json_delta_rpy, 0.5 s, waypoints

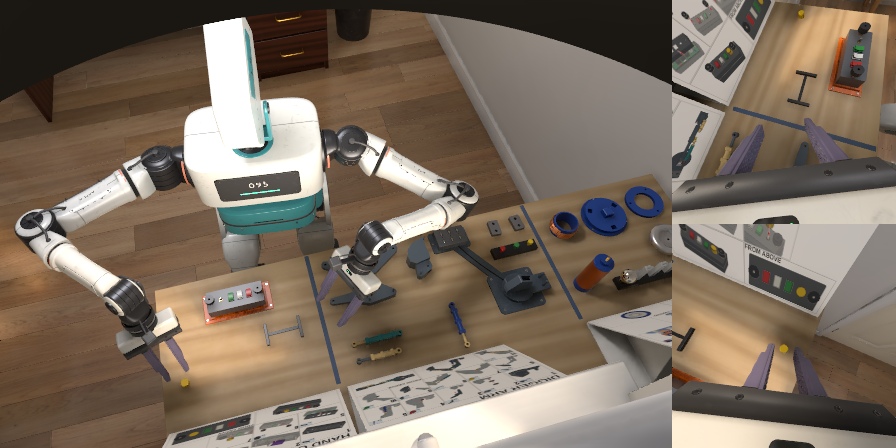R 513 -250 843, 38 16 -91, 38 -92 0, 36. L 416 141 851, 26 -43 -87, -86 -51 0, 75. Base. Camera 877 108 2062, -50 5 -86, 13 99 -2

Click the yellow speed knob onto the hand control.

{"right": {"position": {"x": 7.4, "y": 0.0, "z": -25.4}, "rotation": {"roll": 0.2, "pitch": -1.0, "yaw": 1.0}}, "left": {"position": {"x": 0.0, "y": -0.1, "z": 0.0}}, "base": {"forward": -0.1, "left": 0.0, "turn_left": 0.0}}
